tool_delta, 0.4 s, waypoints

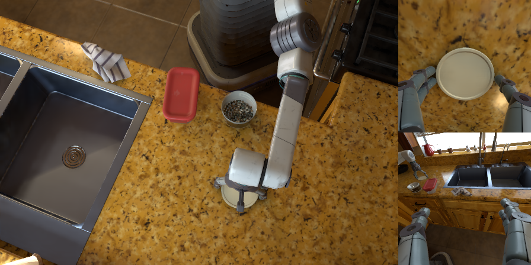R -336 889 1017, -12 45 -88, -98 6 17, 126, tips 0 -75 146, 12 74 147, -12 74 147. L 71 1137 241, 0 100 0, -98 0 18, 110, tips 0 65 145, 12 -61 146, -12 -61 146. Camera 1151, -4 94 34, 100 4 0

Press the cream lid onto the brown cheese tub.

R500500500500500500500 L500500503500500500479t500481502i500517501m500518501
